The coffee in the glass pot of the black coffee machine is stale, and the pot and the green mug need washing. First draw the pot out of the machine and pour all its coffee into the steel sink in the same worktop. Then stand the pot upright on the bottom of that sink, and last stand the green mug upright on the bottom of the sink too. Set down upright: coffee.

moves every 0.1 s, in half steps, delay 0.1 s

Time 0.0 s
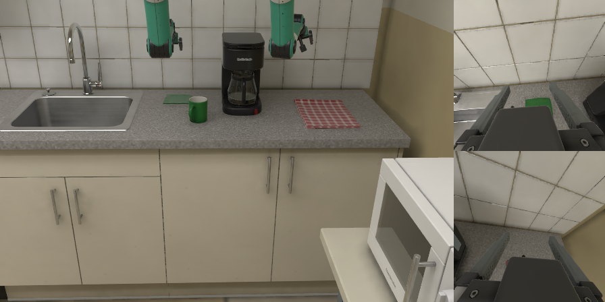C527 R587621760525554580595471490080e554598653 L441627761496554584600500504080e446598649

hold
B499496504
B495487516
B490475531
B485462546
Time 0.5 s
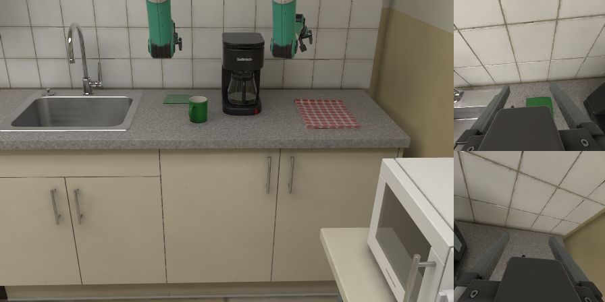C527 R587621762523554581595471492080e555598653 L440627759494554584600500507080e448598647

B482452557
B480445566
B479441570
B479440571
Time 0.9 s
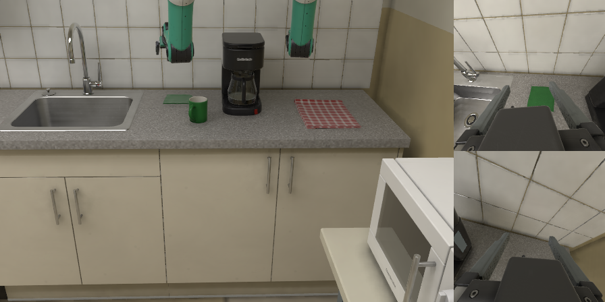C527 R583621769508554584595471509080e570598657 L440627740479554582597500525080e465598633

B480443568
B482449561
B485458551
B489469538
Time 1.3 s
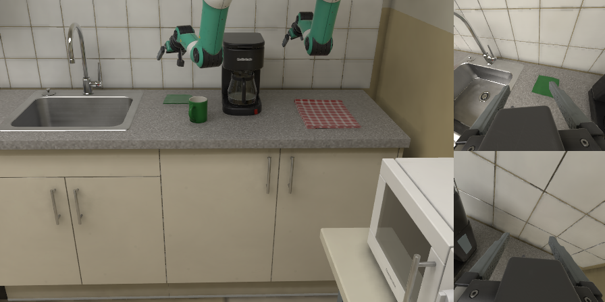C527 R579621777492554584592471527080e588598664 L443627721464554576590500543080e489598620

B493482523
hold
hold
hold
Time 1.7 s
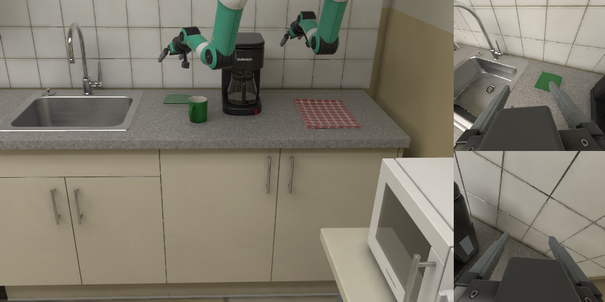C527 R577621779487554583590471533080e594598669 L445627716459554574588500548080e499598617

hold
hold
R501500490503500501500 L513512486497504499468
R503500477 L530524467494506497500
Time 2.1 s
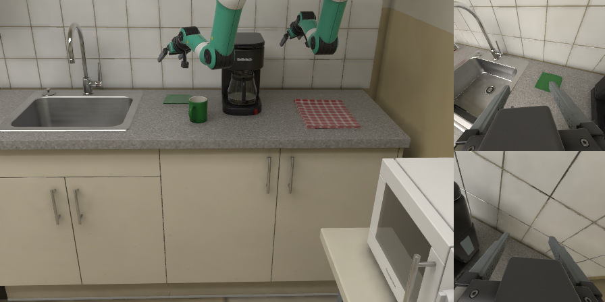C527 R577621779487554583590471533080e594598668 L444627716460554574588500548080e499598617

R506504458504500500500 L554542445490512494500
R510508444505500502500 L573552434487516493500
R512512431 L590560431487518493500
R512514424504500500500 L601562434485520494500
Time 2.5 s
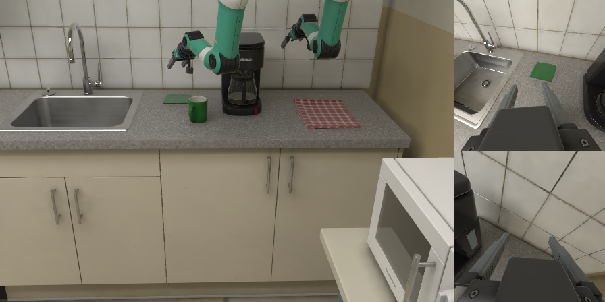C527 R578621772487552585590471532080e595599662 L454634707466560573591500542048e503600610

R512514420 L609560445485520494500
R512512415503500501500 L614558454485522494500
R512510415 L621554466485522494500
R514508414 L626550475486522496500
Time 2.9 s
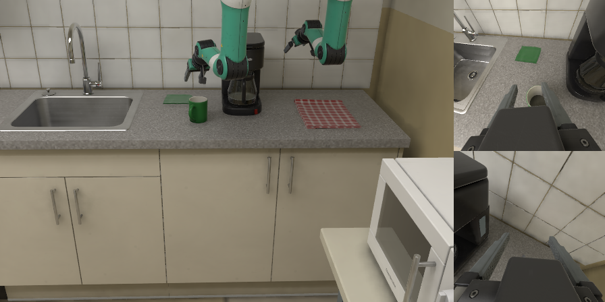C527 R580624758487550585590470531080e597601648 L472644697477566571595500531048e509601598

R513506417 L628544487488520495500
R513502417 L631540497489520497500
R513500417 L630536507491520496500
R513496417 L631532513491520496500
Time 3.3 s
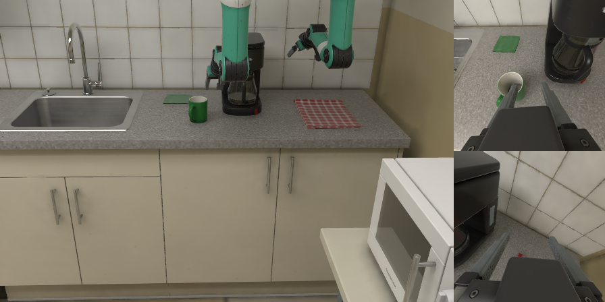C527 R582625744487550586590471531080e599601633 L494652695486572568598501520048e511601593

R512494424 L629528521491520496500
R511492434 L625524526492518498500
R508492449 L605518528495514498500
R505494465 L582512523496510497500
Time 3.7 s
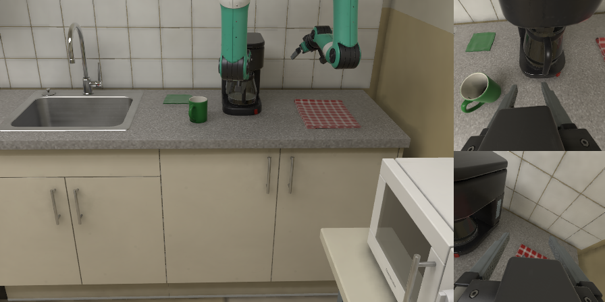C527 R584624731487550586590470531080e601597619 L515657698494575566600501509048e510601597

R503496480 L547506515
L523502508499504498500
hold
hold
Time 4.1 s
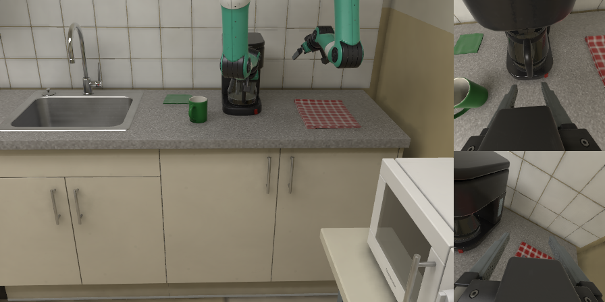C527 R585623727487550586590470531080e602595614 L523658701496576565600500506048e512601602

hold
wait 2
L499514514496502500496
L499530531491502500500
R500500500 L497546557486502499500
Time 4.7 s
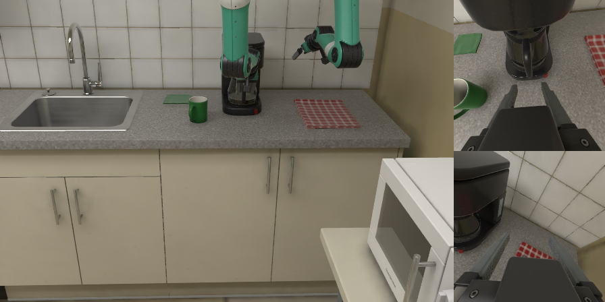C527 R585623727487550586590471531080e602595614 L523659702497577564600500505046e512601603

L496552571486502499500
L497546575488502500500
L497534568491502500500
L497520552
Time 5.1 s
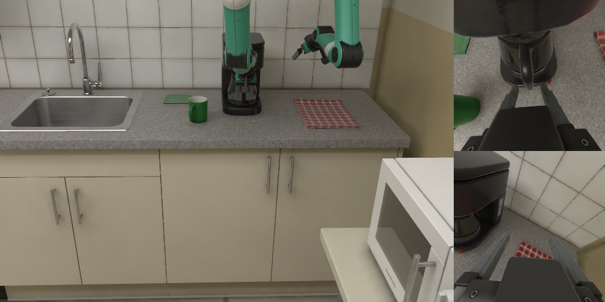C527 R585623727487550586590470531080e602595614 L523667713498581558600500504044e514598619

L498510533
L498504517
hold
hold
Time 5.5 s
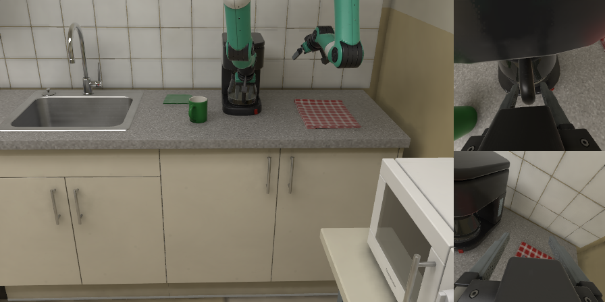C527 R585623727487550586590471531080e602595614 L523670719498582557600500503044e515594629

L500500500500500500460
L500500500500500500460
L500500500500500500460
L500500500500500500460
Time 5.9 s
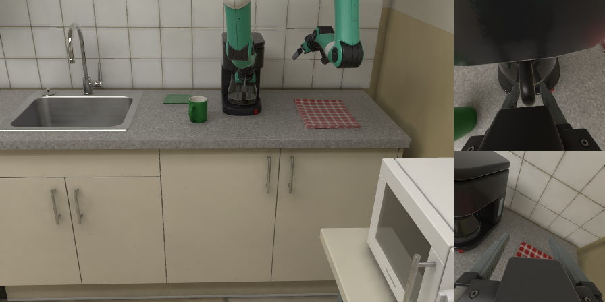C527 R585623727487550586590471531080e602595614 L523669719498582557600500503033e515594629

hold
hold
hold
hold
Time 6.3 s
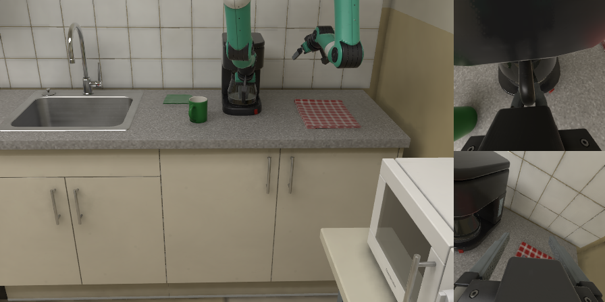C527 R585623727487550586590471531080e602595614 L523669719498582557600500503016e515594629

L502494495503500501500
L502488487504498500500
L503486461
L504486438506500499500
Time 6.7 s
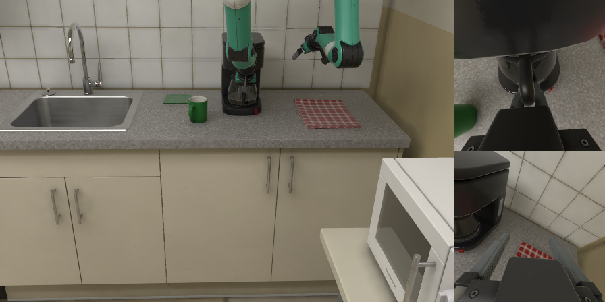C527 R585623727487550586590471531080e602595614 L523669717498582557600500504017e515595628

L506488405
L507492386504500500500
L508494376
L507496374
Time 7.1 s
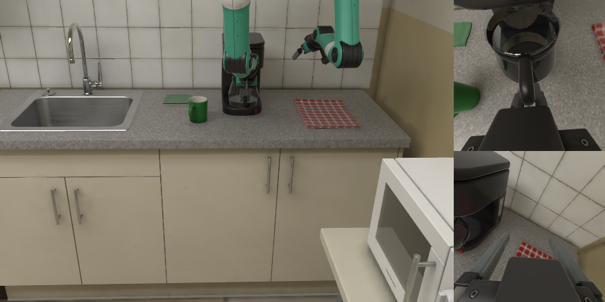C527 R585623727487550586590471531080e602595614 L524667701498581558600500504017e513600611

L506498373503502501500
L506496373503504501500
L505492371502508499500
L504486372502512499500
